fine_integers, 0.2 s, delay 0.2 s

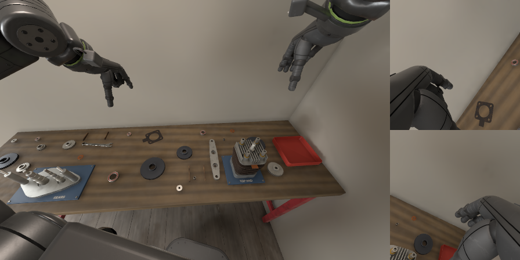R 486 -118 1288, 0 0 -100, 100 0 0, 81, tips 13 -10 103, 18 89 104, 3 90 105, -11 90 102, -24 88 86. L 423 313 1216, 0 0 -100, -100 0 0, 61, tips 13 11 103, 13 -89 104, 5 -37 62, -8 -34 56, -18 -32 50. Base. Camera 131 20 1430, 67 16 -72, 23 -97 0
48583,-11828,128821,-22207,-22219,34,8060,1254,-1036,10329,1775,8899,10427,331,8962,10528,-1055,8990,10218,-2367,8784,8576,42254,31274,121646,22210,-22183,-6,6091,1273,1062,10321,1297,-8884,10389,497,-3693,6247,-832,-3358,5572,-1774,-3239,5017,0,0,0

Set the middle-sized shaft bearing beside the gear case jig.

48574,-11814,128822,-22201,-22211,39,8060,1252,-1034,10329,1776,8898,10428,330,8961,10528,-1056,8989,10218,-2367,8783,8577,44321,29712,119547,22109,-21971,410,4965,1275,86,10429,1298,-7913,10495,496,-3691,6236,-837,-3364,5570,-1724,-3237,5070,5,-5,-2
